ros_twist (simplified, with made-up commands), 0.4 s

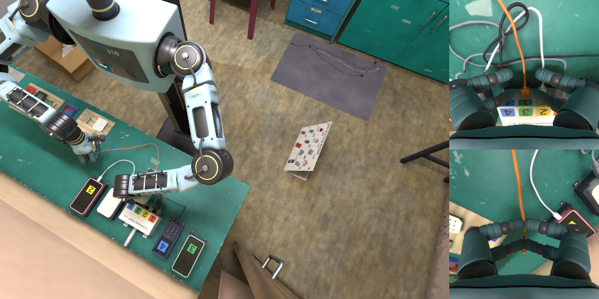R 358 -119 882, 12 4 -99, 84 53 12, 0, tips 19 -6 108, 19 7 109, -19 6 108, -19 -6 108. L 423 142 837, -1 0 -100, 13 99 0, 28, tips 19 22 109, 19 -22 109, -19 -22 109, -19 22 109. Base. Camera 424 477 1774, -30 -13 -95, -38 93 -1

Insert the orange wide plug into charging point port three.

right_twist: {linear: {x: -0.062, y: 0.016, z: -0.131}, angular: {x: -0.09, y: 0.19, z: 0.50}}
right_gripper: {position: 0.001}
right_thumb: {thumb_x: 0.000, thumb_y: 0.011, thumb_z: -0.011}
right_index: {index_x: 0.000, index_y: -0.017, index_z: -0.015}
right_middle: {middle_x: 0.000, middle_y: -0.014, middle_z: -0.015}
right_ring: {ring_x: 0.000, ring_y: 0.014, ring_z: -0.015}
left_twist: {linear: {x: -0.145, y: -0.103, z: 0.056}, angular: {x: -0.17, y: -0.47, z: -0.80}}
left_gripper: {position: 0.028}
left_thumb: {thumb_x: 0.000, thumb_y: 0.000, thumb_z: 0.000}
left_index: {index_x: 0.000, index_y: 0.000, index_z: 0.000}
left_middle: {middle_x: 0.000, middle_y: 0.000, middle_z: 0.000}
left_ring: {ring_x: 0.000, ring_y: 0.000, ring_z: 0.000}
cmd_vel: {linear: {x: 0.000, y: 0.000}, angular: {z: 0.000}}
